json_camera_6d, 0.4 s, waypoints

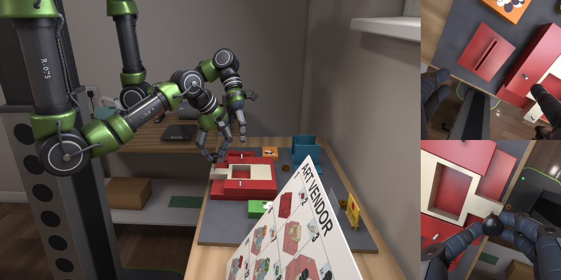R 14 43 920, 5 92 38, -93 18 -32, 17, tips 0 -17 144, 12 18 146, -12 17 146. L 85 -28 1040, 5 92 39, 30 35 -88, 105, tips 0 62 145, 12 -60 147, -12 -61 146. Base. Camera 506, -5 -92 -39
{"right": {"position": [0.014, 0.043, 0.920], "rotation": [0.365, 0.337, -0.868, -0.930, 0.183, -0.320], "gripper": 0.017, "thumb": [0.000, -0.017, 0.144], "index": [0.012, 0.018, 0.146], "middle": [-0.012, 0.017, 0.146]}, "left": {"position": [0.085, -0.028, 1.040], "rotation": [0.952, -0.158, 0.262, 0.302, 0.355, -0.885], "gripper": 0.105, "thumb": [0.000, 0.062, 0.145], "index": [0.012, -0.060, 0.147], "middle": [-0.012, -0.061, 0.146]}, "base": [0.000, 0.000, 0.000]}

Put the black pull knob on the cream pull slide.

{"right": {"position": [0.013, 0.052, 0.927], "rotation": [0.369, 0.346, -0.863, -0.928, 0.182, -0.325], "gripper": 0.003, "thumb": [0.000, -0.009, 0.141], "index": [0.012, 0.010, 0.143], "middle": [-0.012, 0.011, 0.144]}, "left": {"position": [0.085, -0.029, 1.040], "rotation": [0.952, -0.158, 0.262, 0.302, 0.355, -0.885], "gripper": 0.106, "thumb": [0.000, 0.062, 0.145], "index": [0.012, -0.061, 0.146], "middle": [-0.012, -0.061, 0.147]}, "base": [0.000, -0.001, 0.000]}
